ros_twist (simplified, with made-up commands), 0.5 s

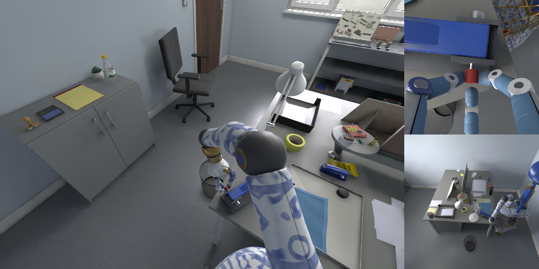R 367 298 62, -14 -43 -89, -66 71 -24, 17, tips 0 -17 146, 14 9 147, -13 7 145. Base. Head 31 46. Camera 9 193 764, 59 36 -72, 52 -85 0

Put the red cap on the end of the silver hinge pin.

twist: {linear: {x: -0.001, y: -0.001, z: -0.005}, angular: {x: -0.13, y: 0.06, z: 0.00}}
gripper: {position: 0.000}
thumb: {thumb_x: 0.000, thumb_y: 0.006, thumb_z: -0.002}
index: {index_x: -0.007, index_y: -0.006, index_z: -0.003}
middle: {middle_x: 0.006, middle_y: -0.004, middle_z: -0.003}
cmd_vel: {linear: {x: 0.000, y: 0.000}, angular: {z: 0.000}}
head: {pan: 0.00, tilt: 0.00}
